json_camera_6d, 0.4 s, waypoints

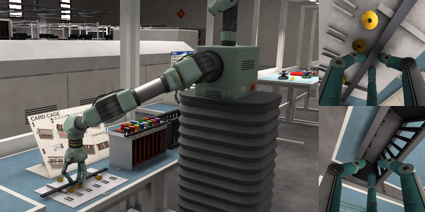R 140 -30 2073, -3 98 20, -82 -13 56, 30, tips 0 -23 147, 20 12 146, -20 11 147. L -354 315 1471, -2 98 20, -91 7 -41, 28, tips 0 22 146, 19 -11 147, -19 -11 147. Base. Camera 627, 2 -98 -20
{"right": {"position": [0.140, -0.030, 2.073], "rotation": [-0.571, 0.144, -0.808, -0.820, -0.135, 0.556], "gripper": 0.030, "thumb": [0.000, -0.023, 0.147], "index": [0.020, 0.012, 0.146], "middle": [-0.020, 0.011, 0.147]}, "left": {"position": [-0.354, 0.315, 1.471], "rotation": [0.418, 0.192, -0.888, -0.908, 0.065, -0.414], "gripper": 0.028, "thumb": [0.000, 0.022, 0.146], "index": [0.019, -0.011, 0.147], "middle": [-0.019, -0.011, 0.147]}, "base": [0.000, 0.000, 0.000]}

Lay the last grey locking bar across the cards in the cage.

{"right": {"position": [0.140, -0.030, 2.073], "rotation": [-0.571, 0.143, -0.808, -0.820, -0.135, 0.556], "gripper": 0.030, "thumb": [0.000, -0.023, 0.147], "index": [0.019, 0.012, 0.146], "middle": [-0.020, 0.011, 0.147]}, "left": {"position": [-0.354, 0.315, 1.471], "rotation": [0.418, 0.192, -0.888, -0.908, 0.065, -0.414], "gripper": 0.021, "thumb": [0.000, 0.016, 0.146], "index": [0.020, -0.012, 0.147], "middle": [-0.012, -0.007, 0.147]}, "base": [0.000, 0.000, 0.000]}
